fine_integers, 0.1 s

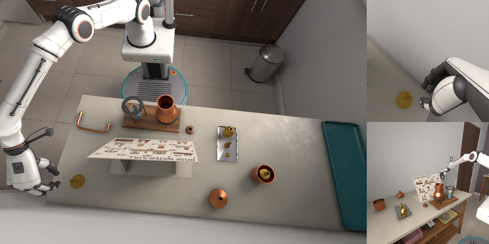R 861 -280 138, 8 3 -100, 98 16 8, 22, tips 21 45 177, 33 88 178, 9 88 178, -14 57 93, -30 55 84. Base. Camera 890 232 940, -36 3 -93, -3 100 5
86127,-28027,13781,20120,23621,1192,2198,2140,4485,17666,3339,8839,17780,920,8786,17777,-1361,5721,9345,-2996,5539,8428,0,0,0

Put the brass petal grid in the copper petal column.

87176,-29097,12179,20444,23036,968,2183,2130,4455,17673,3353,8857,17797,920,8804,17785,-1363,5721,9348,-3038,5540,8419,-1,4,0
